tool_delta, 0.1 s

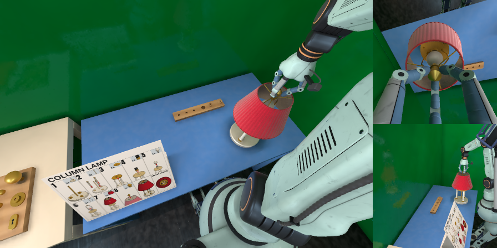R 342 417 372, 0 100 0, -92 0 40, 23, tips 0 -19 146, 17 9 146, -16 10 146. Base. Head -18 61. Camera 793, 0 87 49, 100 0 0

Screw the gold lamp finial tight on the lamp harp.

R500500501500500552485t500509496i486495493m513491493 B500500500 E501500
